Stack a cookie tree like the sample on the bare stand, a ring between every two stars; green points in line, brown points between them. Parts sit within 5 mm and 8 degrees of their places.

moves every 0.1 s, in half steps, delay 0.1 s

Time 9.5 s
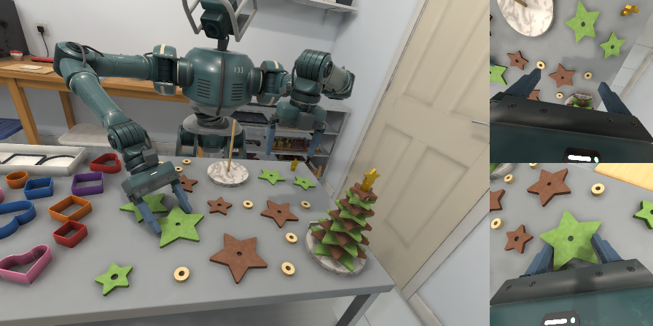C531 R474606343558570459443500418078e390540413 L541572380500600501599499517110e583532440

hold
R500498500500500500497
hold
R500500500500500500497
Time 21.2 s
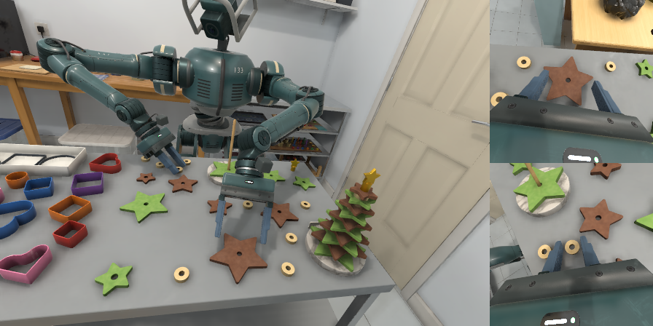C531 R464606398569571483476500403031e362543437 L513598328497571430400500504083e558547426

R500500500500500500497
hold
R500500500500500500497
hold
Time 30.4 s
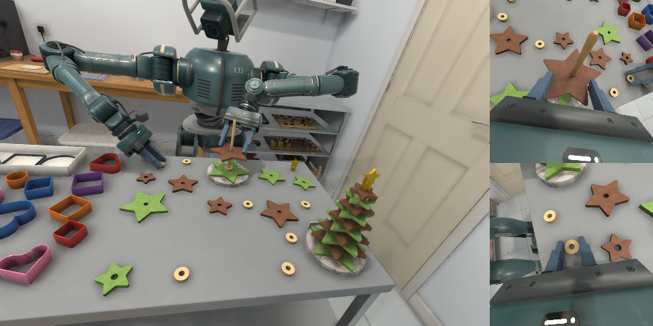C531 R449606403570571501502500400028e355546448 L503587402478571433405501532068e588530445

L500554500e499536490
R500500500500500500497 L500532500500500500510e496524493
L499512498
hold
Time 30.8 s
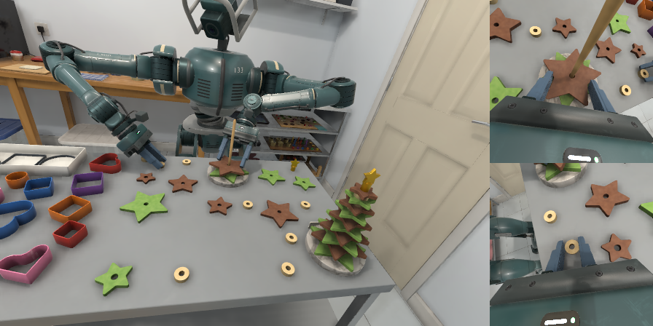C531 R449605403570571501502500400026e355546448 L503598402477570433405500532073e588538442

L502500499
hold
hold
hold
R503474500 L506482516
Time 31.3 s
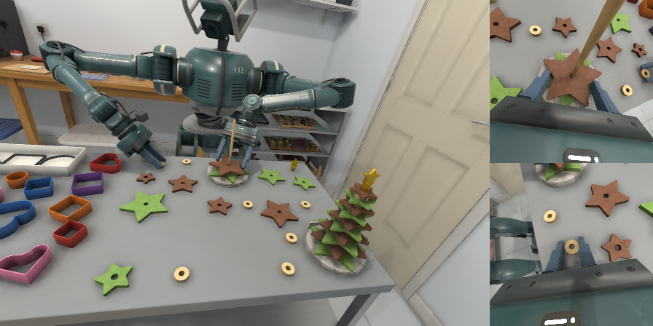C531 R449606403570571501502500400026e355546448 L503598402477571433405500532078e588539442

R510444499 L516466528500502500497
R531420500500508500500e505472496 L541456523500508500500
R553412497500514500500e514462480 L565458502500516500497
R568412497500518500500 L581470478500524500500
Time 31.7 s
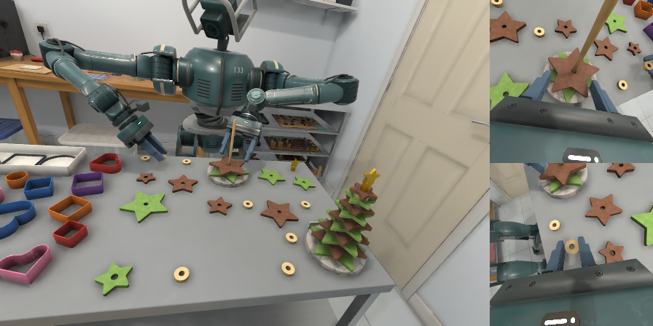C531 R452596402571571500499500400026e355543448 L507592406476571433406500534075e593535448

R574416497502520499500 L584484460502528499497
R577420495502522499500 L584496444502530499500e547500586
R578420496500524500500 L581498438499530498497e529498562
R578422496499522498500 L580500437497530500500
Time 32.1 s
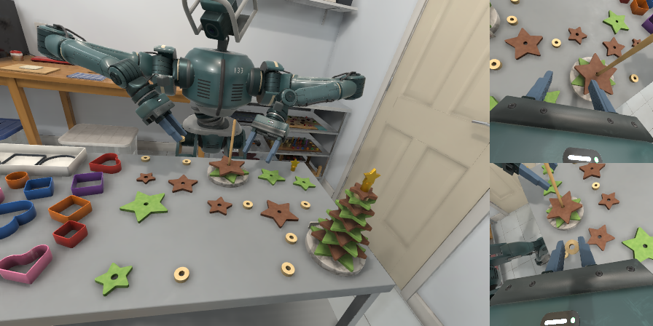C531 R467578401569571490485500401026e362532440 L524588399464571440414499551069e607535469

R578424496500522497500 L580502440497530500497
R578426496502522499500 L580504437499530498500e508536503
R581428497502522499500 L579506438499530498497
R583442495500520500500 L578514441500532500500
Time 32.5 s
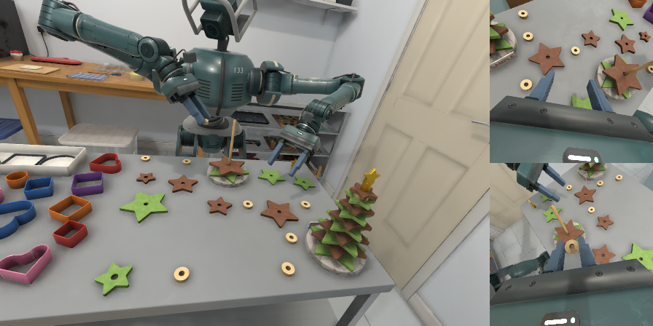C531 R483562400567571478469500405026e375515433 L541588386452571448427500568063e610538475

R580462495500516500500e584434491 L576518441499530498497
R563484496502510499500e567454495 L560526454499522498500
R538500499e543476495 L541534468499514498497
R517508499499502498500e520492493 L521532482
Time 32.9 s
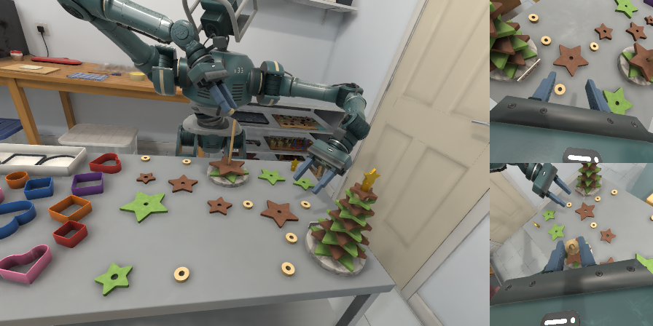C531 R499553399564571471459500409026e392501431 L556592374442571459442500581057e608545468

R507510499 L509526492500502500497
R503508500 L502516499
R500504500 L500510500499498498497
hold
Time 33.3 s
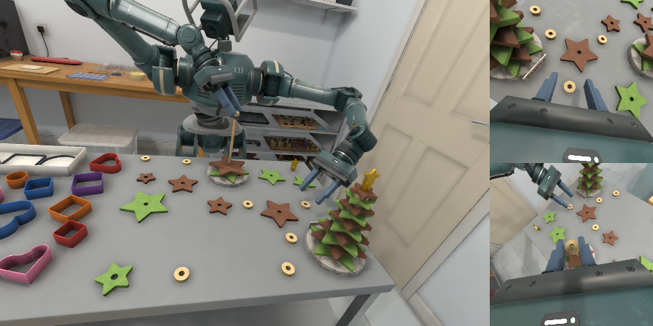C531 R502555399564571470458500409026e395500430 L559598372441570461445500583051e607548466

R500502500 L500502500500500500497
hold
L500500500500500500497
hold
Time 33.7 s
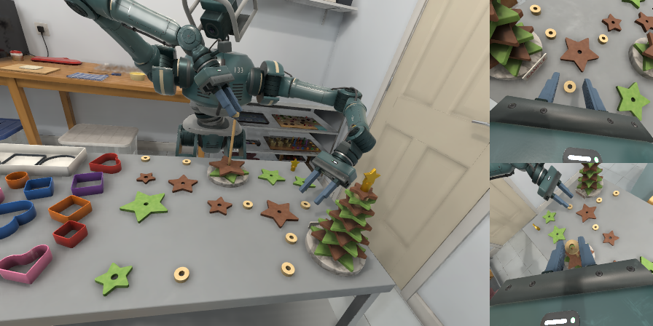C531 R502555399564571470458500409026e395500430 L559598372441571461444500583045e607548466

R503504500
R507510502
R507514502
R503516500
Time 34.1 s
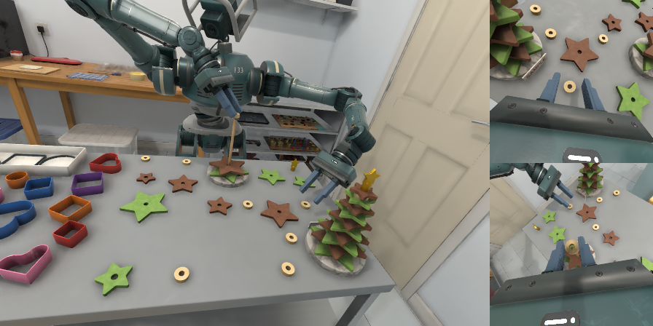C531 R502556399564571470458500409026e396500429 L559598372441571460444500583042e607548466

R500520500 L500500500500500500497
R498526501
R500538500
R500554500
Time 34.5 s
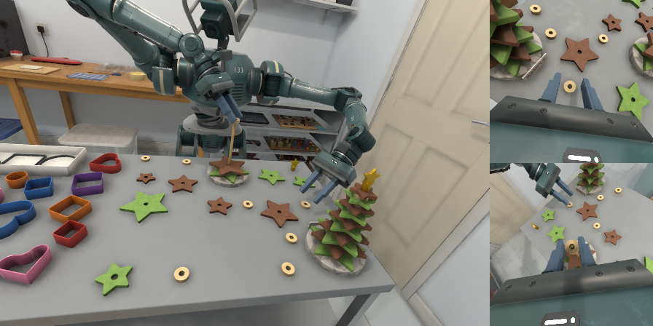C531 R503560400564571470458500409026e397500428 L559598372441571460444500583039e607548466

R499570498e523506483
R500582500e523518475
R500586500e517540462
R500588500e508562454
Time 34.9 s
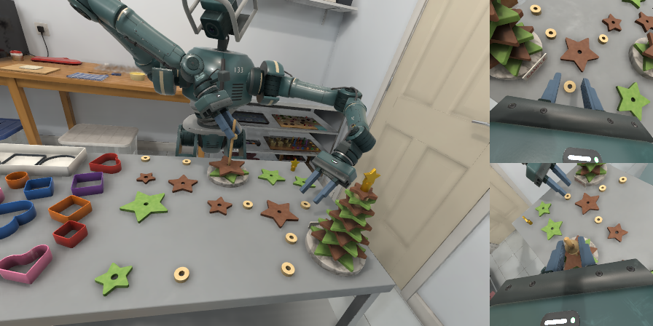C531 R503574399564571470458500409026e401502425 L559598372441571460444500583039e607548466

R500582500
R500574500500500500500
R500552500
R499530498500500500510
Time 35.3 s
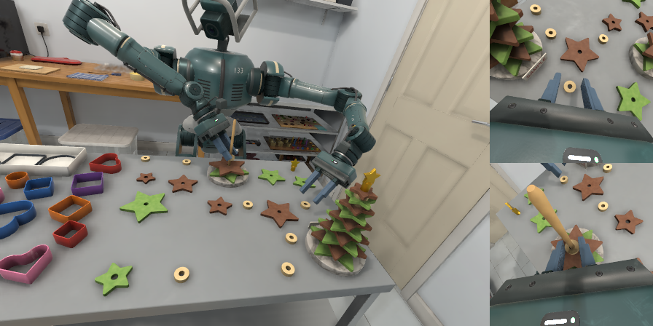C531 R503592400564571470458500409026e402517415 L559598372441571460444500583039e607548466

R499514498
hold
hold
hold
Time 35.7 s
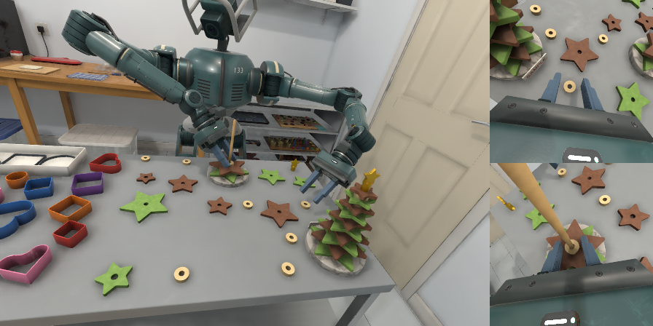C531 R502595400564571470458500409036e401521413 L559598372441571460444500583039e607548466

hold
R481484506e486478515
R461466507501502502540e466458531
R437454488500508500540e437466543
R422462458500514500540e419500543
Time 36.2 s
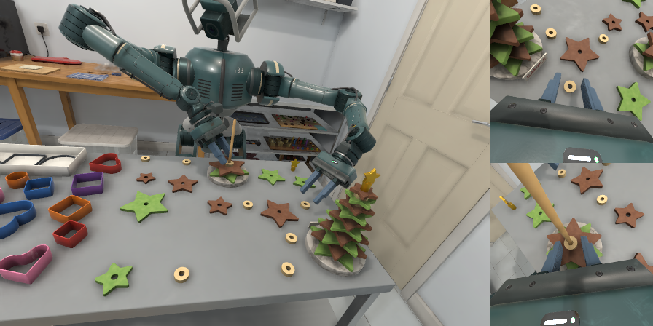C531 R499592400564571470457500409036e398517416 L559598372441571460444500583039e607548466

R419476433500518500533e414532534
R424488420500522500500e431540527
R429498411500522500500e450542519
R434504407500522500500e464538513
